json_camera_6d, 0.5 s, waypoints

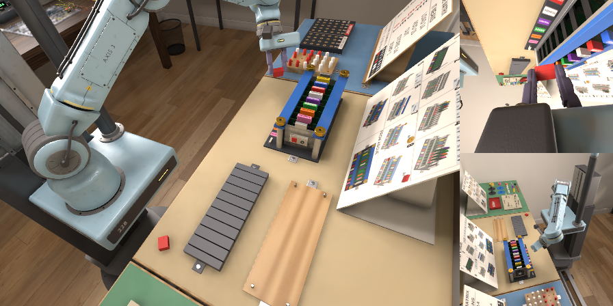R 123 -239 733, 15 96 26, 99 -14 -3, 27. Base. Camera 567, -11 -64 -76
{"arm": {"position": [0.123, -0.239, 0.733], "rotation": [-0.008, -0.257, 0.966, 0.989, -0.144, -0.030], "gripper": 0.027}, "base": [0.000, 0.000, 0.000]}

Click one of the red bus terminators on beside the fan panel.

{"arm": {"position": [0.168, -0.289, 0.770], "rotation": [-0.416, 0.267, 0.869, 0.570, -0.668, 0.478], "gripper": 0.000}, "base": [0.000, -0.001, 0.000]}
